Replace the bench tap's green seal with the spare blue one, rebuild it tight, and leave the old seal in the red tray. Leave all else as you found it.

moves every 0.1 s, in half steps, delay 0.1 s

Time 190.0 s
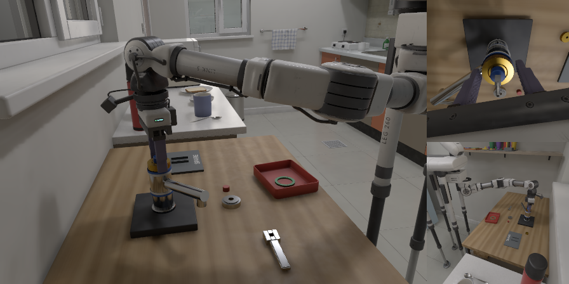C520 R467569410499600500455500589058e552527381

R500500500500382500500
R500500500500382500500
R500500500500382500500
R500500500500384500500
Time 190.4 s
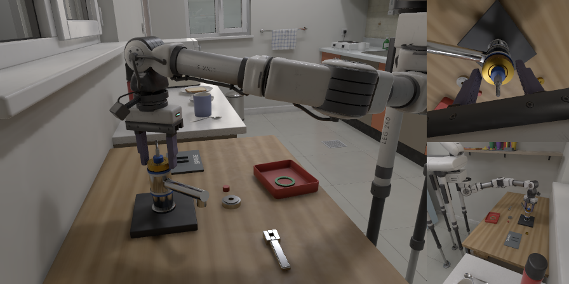C520 R467569410499600500404499527058e552526381

R500500500500384500500e500500500
R500500500500382500500
R500500500500382500500
R500500500500382500500
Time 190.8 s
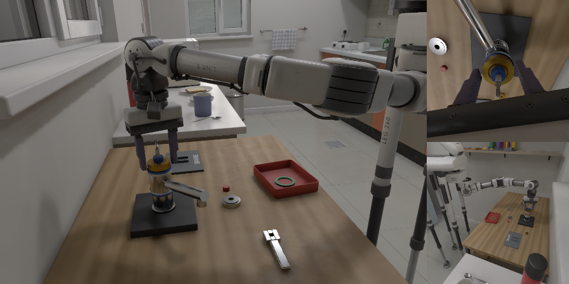C520 R467569410500600500415500448058e552526381

R500500500500382500500
R500500500500382500500
R500500500500382500500
R500500500500382500500
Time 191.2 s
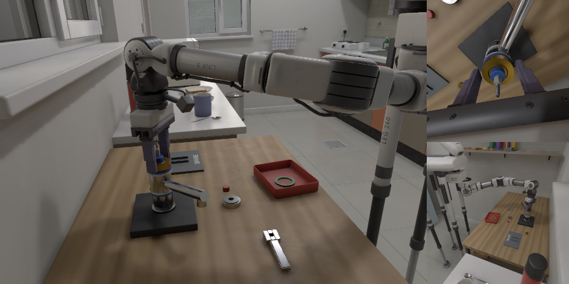C520 R467569410500600500481500402058e552524382

R500500500500382500500
R500498500500382500500
R500500500500382500500
R500500500500382500500
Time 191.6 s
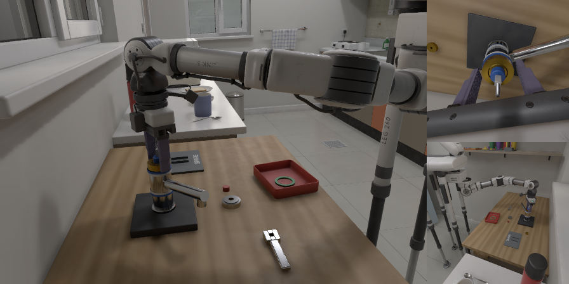C520 R467569410500600500560500420058e552522382

R500500500500384500500
R500500500500384500500
R500500500500382500500
R500500500500382500500
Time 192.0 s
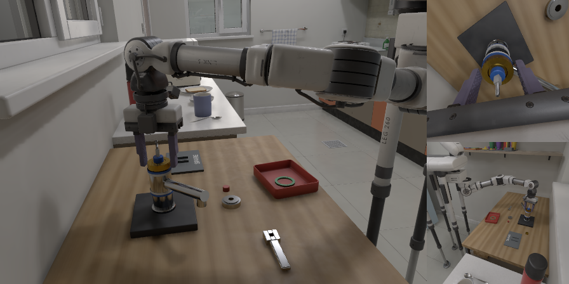C520 R467569410499600500600501490058e553520382

R500500500500382500500
R500500500500382500500e499496502
R500500500500406500500
R500500500501452498500
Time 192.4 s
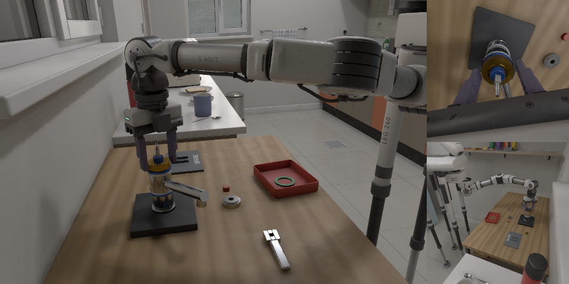C520 R467568410499600500574501567058e553518382

hold
R500500500500498500500
hold
hold
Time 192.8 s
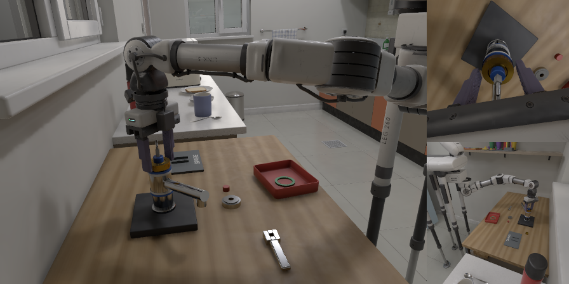C520 R467569410499600500558500582058e553518382

hold
R500500500500502500478
hold
hold
hold
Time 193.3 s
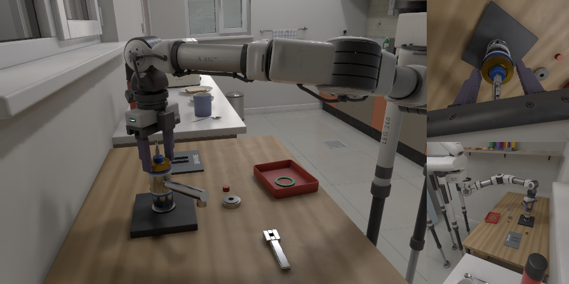C520 R467569410499600500558500581058e553518382

hold
hold
R500500500500524500500
R500500500500568500500
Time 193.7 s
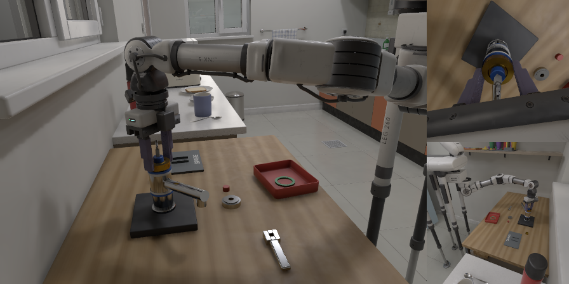C520 R467569410499600500559500581048e553518382

R500500500500604500500
R500500500500616500500
R500500500500618500500
R500500500500618500500
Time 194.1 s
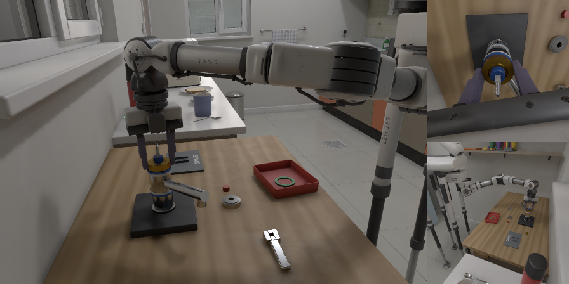C520 R467569410499600500599500513048e553520382

R500500500500618500500
R500500500500618500500
R500500500500618500500
R500500500500618500500
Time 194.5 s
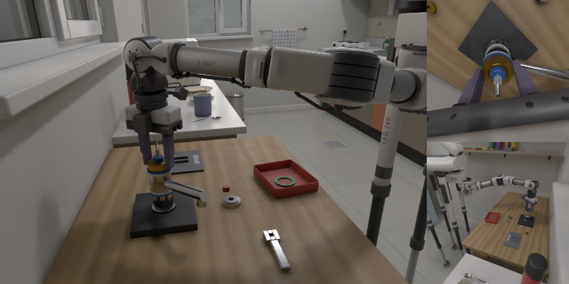C520 R467569410500600500582500443048e553522382

R500500500500618500500
R500500500500618500500
R500500500500618500500
R500500500500618500500
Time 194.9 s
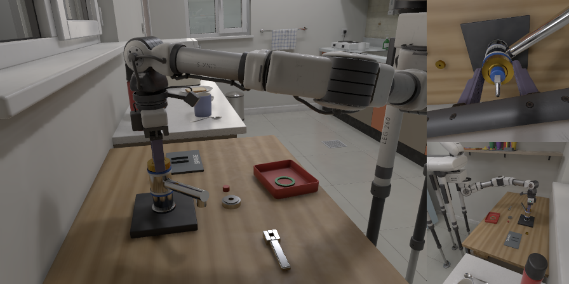C520 R467569410500600500514500401048e552523382

R500500500500618500500
R500500500500618500500
R500500500500618500500
R500500500500618500500
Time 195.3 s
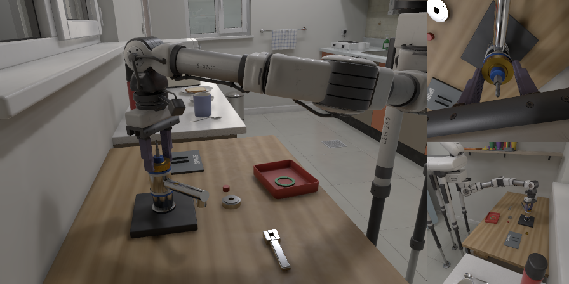C520 R467569410500600500436500423048e552525382

R500500500500618500500
R500500500500618500500
R500500500500618500500
R500500500500618500500
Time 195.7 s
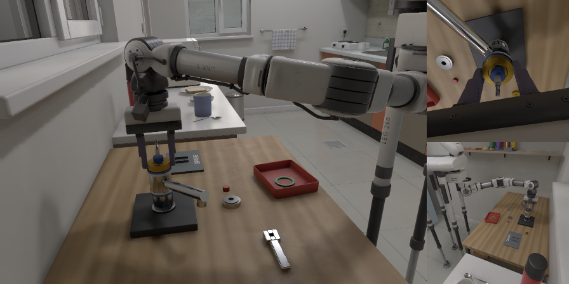C520 R467569410499600500400499495048e552526381

R500500500500618500500
R500500500500618500500
R500500500500618500500
R500500500500618500500
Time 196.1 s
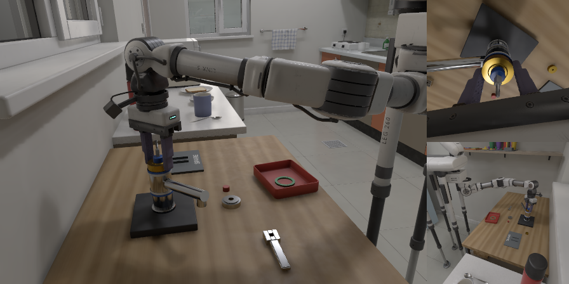C520 R467569410499600500429500571048e552527381

R500500500500618500500
R500500500500618500500e495512502
R500500500500592500500
R500500500500548500500
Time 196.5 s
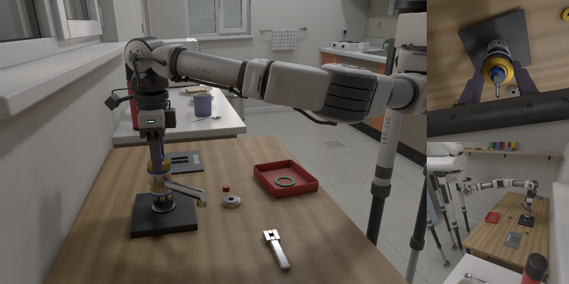C520 R467569410499600500503500600048e552528381

hold
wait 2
R500500500500500500510
hold
hold
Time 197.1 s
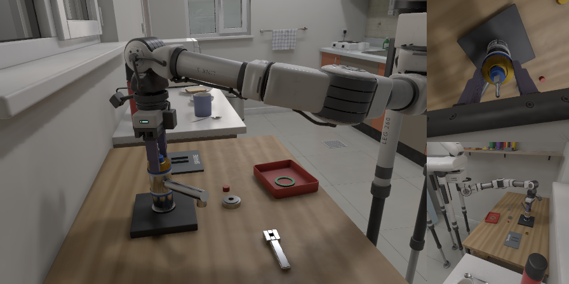C520 R467569410499600500515500599048e551529381

hold
R500500500500476500500
R500500500500436500500
R500500500500404500500
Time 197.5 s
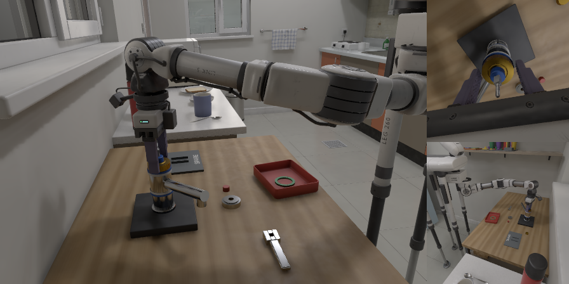C520 R467569410499600500510500600058e551529381

R500500500500390500500
R500500500500388500500
R500500500500390500500
R500500500500390500500
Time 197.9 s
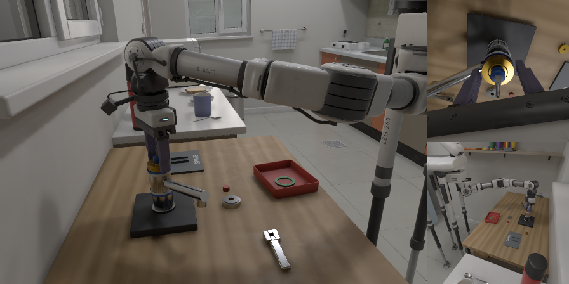C520 R467569410499600500442500581058e552528381

R500500500500390500500
R500500500500388500500
R500500500502388501500
R500500500502390501500
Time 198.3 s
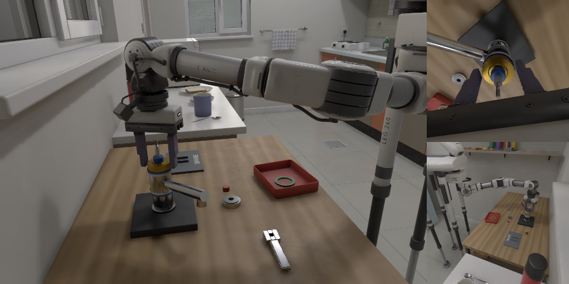C520 R467569410500600500401500517058e552527381

R500500500500390500500
R500500500500390500500
R500500500500390500500
R500500500500390500500
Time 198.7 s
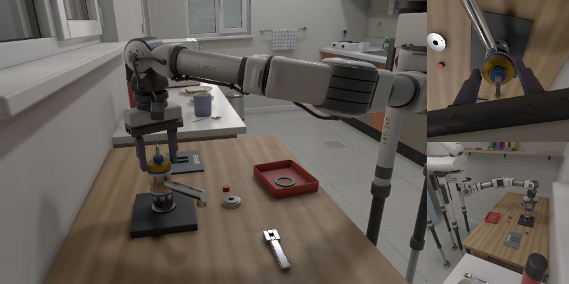C520 R467569410499600500418499442058e552525381

R500500500500388500500
R500500500500388500500
R500500500500390500500
R500500500500390500500
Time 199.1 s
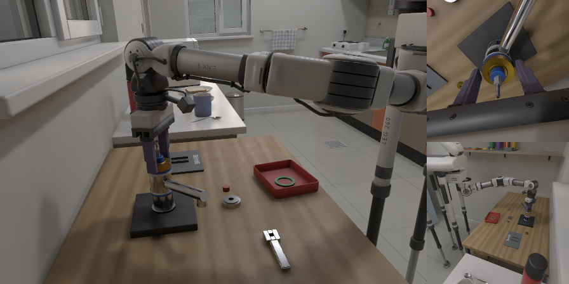C520 R467569410499600500483500401058e552524381

R500500500500390500500
R500500500500388500500e500500500
R500500500500388500500
R500500500500390500500
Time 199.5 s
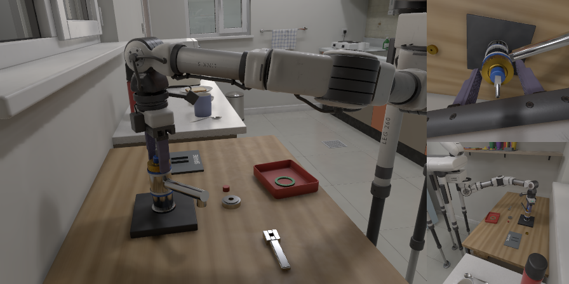C520 R467569410499600500557500418058e552523382

R500500500500390500500
R500500500500390500500
R500500500500390500500
R500500500500412500500
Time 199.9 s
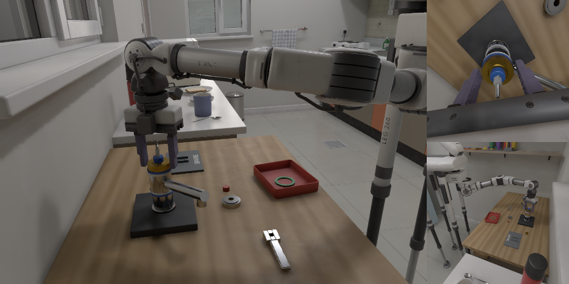C520 R467569410499600500598501482058e553521382

R500500500500454500500
R500500500500486500500
hold
hold
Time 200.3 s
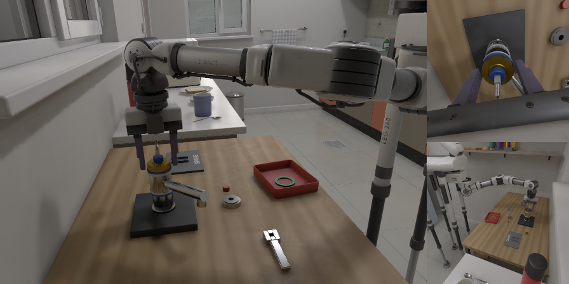C520 R467569410499600500598501522058e553520382

R500500500500502500478
hold
hold
hold
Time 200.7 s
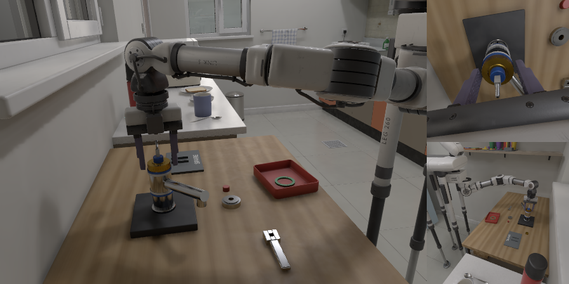C520 R467569410499600500598501521058e553520382

hold
hold
R500500500500522500500
R500500500500560500500
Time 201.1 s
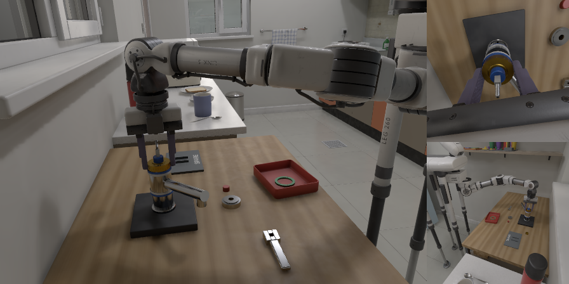C520 R467569410499600500598501521048e553520382

R500500500500590500500
R500500500500602500500
R500500500500604500500
R500500500500604500500
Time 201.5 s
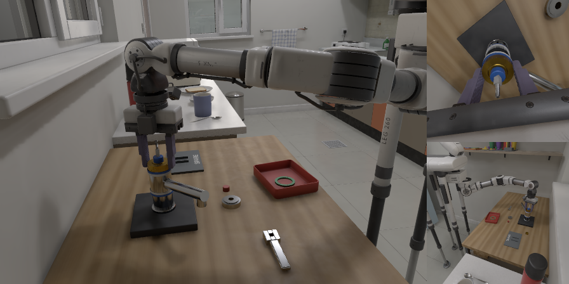C520 R467569410499600500595501468048e553522382

R500500500500604500500
R500500500500604500500
R500500500500604500500
R500500500500604500500
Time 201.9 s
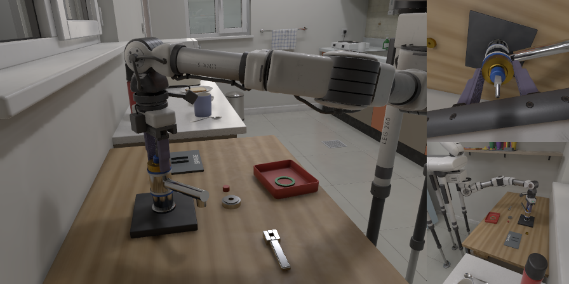C520 R467569410499600500549500413048e552523381

R500500500500604500500
R500500500500606500500
R500500500500606500500
R500500500500606500500
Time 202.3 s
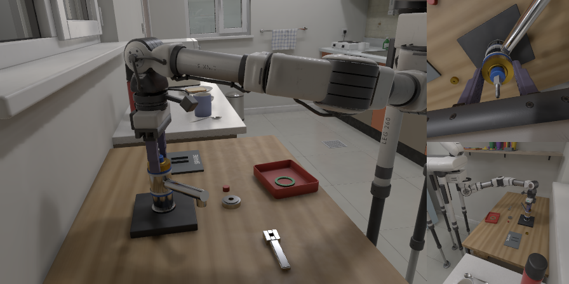C520 R467569410499600500479500402048e552524381

R500500500500584500500
R500500500500546500500
hold
R500500500500508500500
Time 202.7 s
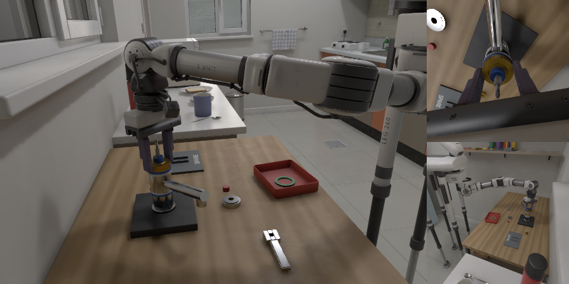C520 R467569410499600500432500426047e552525381

hold
R500500500500508500515
hold
hold
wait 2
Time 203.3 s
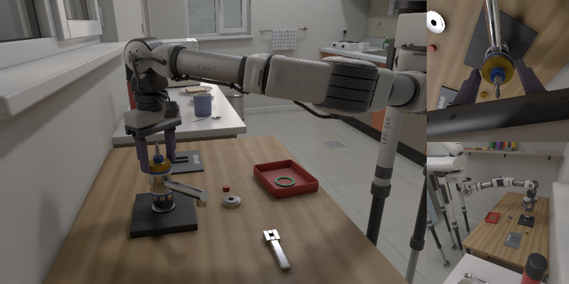C520 R467569410499600500431500428062e552525381

hold
R500490500500500500500
R500474500500496500500
R500450500500490500500
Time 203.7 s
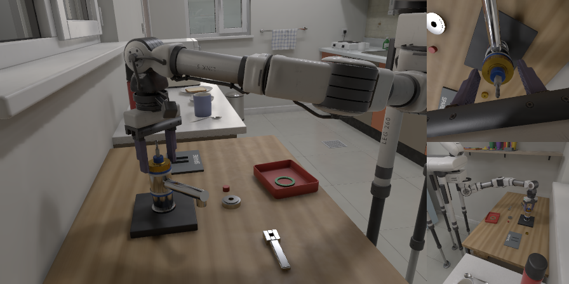C520 R467569410499600500430500429062e552525382

R500428500500480500500
R504426500500474500500
R511444501500472500500
R521478504500474500500
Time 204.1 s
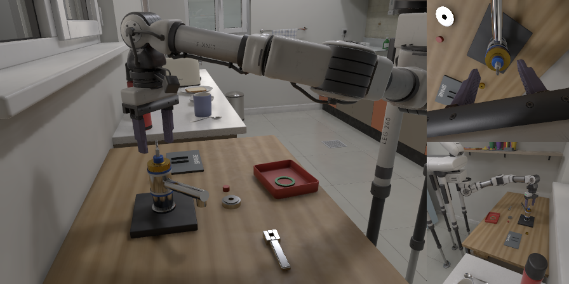C520 R468556410499600500439500421062e552519384

R536514505500474500500
R550546508500472500500
R562566510500468500500e540532440
R570574512501466498500
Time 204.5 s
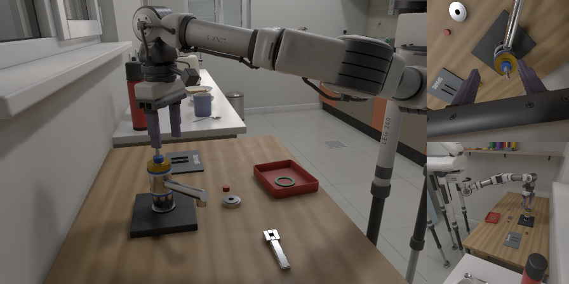C520 R474557411499600500455499411062e557518378

R574576514501464498500
R574576514501464498500
R572574513500464500500
R570574512500464500500
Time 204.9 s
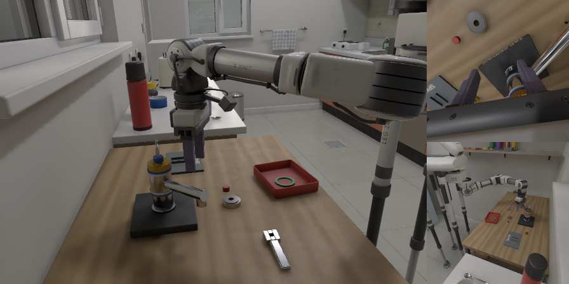C520 R489573414500600500479500402062e566525367

R570572514501464498500
R559562513501470498500
R545546508500478500500
R527526505500486500500
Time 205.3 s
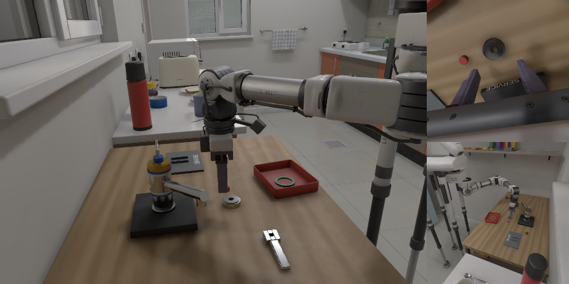C520 R503587416500600500503500400062e573530360

R511512501
hold
R500500500
hold
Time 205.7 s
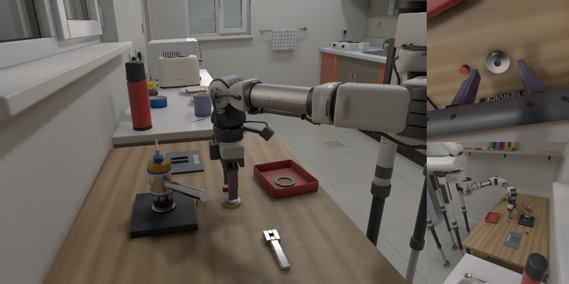C520 R506591417500600500509500400062e575531358

R500506500500500500497
R500520500
R500530500
R500534500
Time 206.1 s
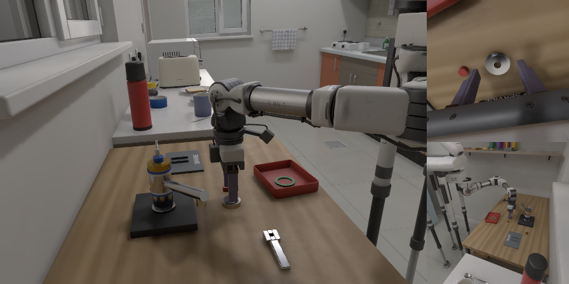C520 R506594417500600500509500400060e575532358

R500532500
R500524500
R502514501
R500506500
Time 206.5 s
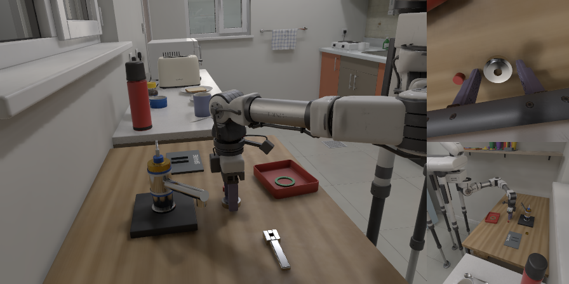C520 R506599417500600500509500400059e575535358

hold
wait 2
R500500500500500500460
R500500500500500500460
R500500500500500500460
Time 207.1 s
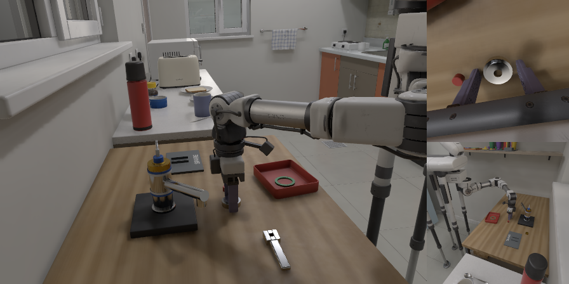C520 R506600417500600500509500400059e575535358

R500500500500500500460
R500500500500500500490
R500500500500500500490
R500490500500498500490
R500476500500494500500
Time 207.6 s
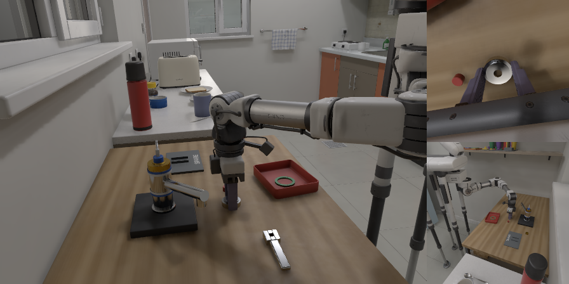C520 R506600417500600500509500400042e575535358

R494452499500486500500
R486432497500476500500
R471416494500468500500
R456412493500464500500
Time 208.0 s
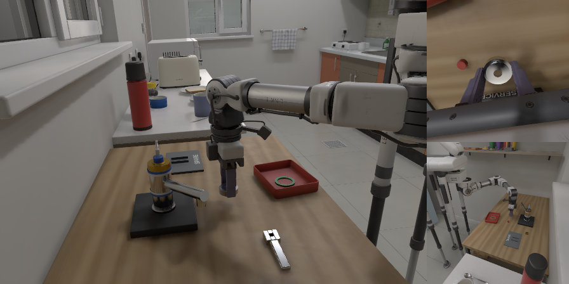C520 R504589416500600500521500402042e575530359

R446412490500464500500
R444412491500464500500
R445412489500462500500
R444412491500462500500
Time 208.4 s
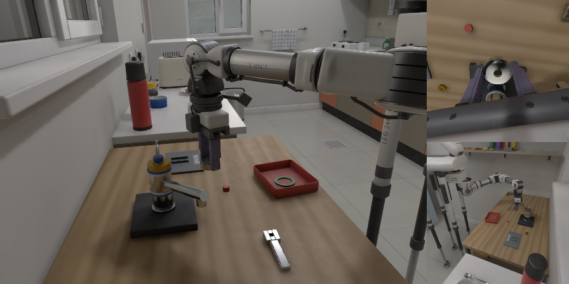C520 R494570415500600500546500411042e570521364

R443416488500462500500
R440420489500464500500
R436438489500464500500
R428462487497464501500
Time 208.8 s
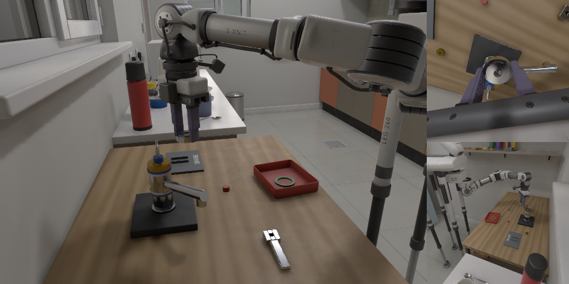C520 R482553413500600501568500426042e563513373

R429484485497468501500
R438498488499476502500
R461506493499484502500
R481506497
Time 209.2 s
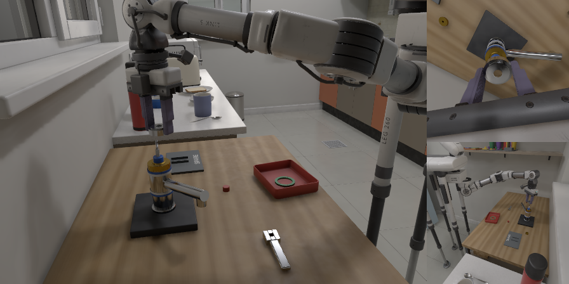C520 R469550411500600500581500442042e554511385

hold
hold
hold
R501516498
R500532500
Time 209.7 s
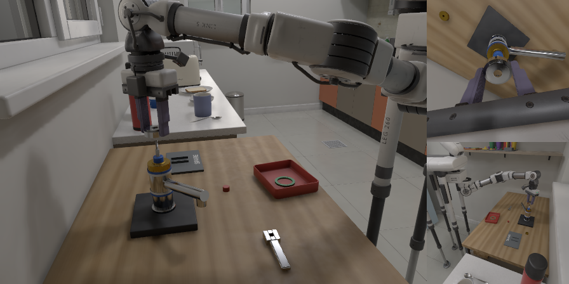C520 R467550410499600500582500443042e552512387

R500546500
R500544500
R500536500
R500526500
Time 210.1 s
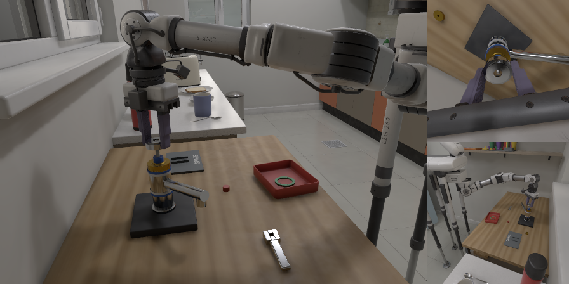C520 R467558410499600500582500443042e553515385

R500520500
R500518500
R500518500
R500518500
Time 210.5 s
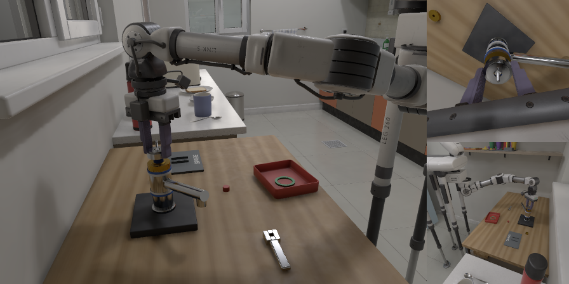C520 R467563410499600500582500443042e553517383

R500514500
hold
R500500500
hold
